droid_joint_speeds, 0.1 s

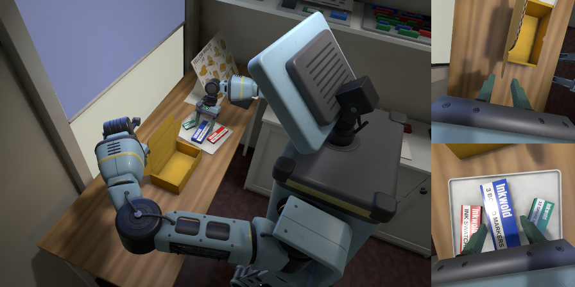R joints 69 39 -70 60 91 -77 -81, 540 -292 36, -3 35 -94, 99 11 1, 69. L joints 97 30 -91 74 100 -79 -41, 552 149 211, 2 -25 -97, -99 -10 0, 34. Torso joints 519. Base. Camera 75 561 987, 28 -61 -74, -86 -50 8

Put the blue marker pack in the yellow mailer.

[-0.01, -0.04, 0.02, -0.09, 0.01, 0.00, -0.07, 0.37, 0.01, -0.01, 0.00, -0.01, 0.00, -0.01, 0.01, 0.69, -0.002, 0.000, 0.000, 0.00]
